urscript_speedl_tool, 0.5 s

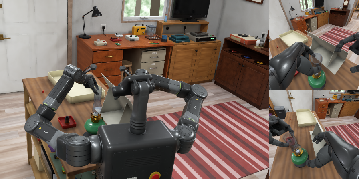R -23 727 1477, -54 84 2, 3 0 100, 70, tips 15 4 124, 24 89 125, 7 89 125, -10 40 66, -22 39 59. L -135 724 1495, 53 84 11, 6 10 -99, 23, tips 16 -20 124, 15 -71 125, 6 -45 63, -10 -43 56, -22 -41 51. Base. Camera 1049, 4 42 91, 99 -10 0

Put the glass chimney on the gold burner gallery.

speedl(in_tool([0.001, -0.001, 0.000, 0.00, 0.00, 0.00]), a=5) # right
rq_move(70) # right
set_thumb([0.000, 0.000, 0.000]) # right
set_index([0.000, 0.000, 0.000]) # right
set_middle([0.000, 0.000, 0.000]) # right
set_ring([0.000, 0.000, 0.000]) # right
set_little([0.000, 0.000, 0.000]) # right
speedl(in_tool([-0.005, 0.000, 0.007, 0.00, 0.00, 0.00]), a=5) # left
rq_move(236) # left
set_thumb([0.000, 0.000, 0.000]) # left
set_index([0.000, 0.000, 0.000]) # left
set_middle([0.000, 0.000, 0.000]) # left
set_ring([0.000, 0.000, 0.000]) # left
set_little([0.000, 0.000, 0.000]) # left
set_base([0.000, 0.000, 0.000])
